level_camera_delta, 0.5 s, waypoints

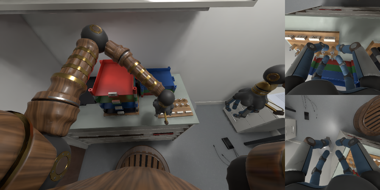R 593 551 276, 9 99 -10, -89 12 43, 38, tips 0 -29 179, 28 0 179, 0 29 179, -29 0 179. L 147 653 343, 11 95 29, -64 29 -71, 40, tips 0 30 179, 30 0 179, 0 -30 179, -29 0 179. Base. Head 5 54. Camera 764, 0 81 59, 100 0 0

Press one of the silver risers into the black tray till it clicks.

R501500500500500500501i500500500m500500500r500501500 L505516563467498512499i500500500m500500500r500500500 B500500500
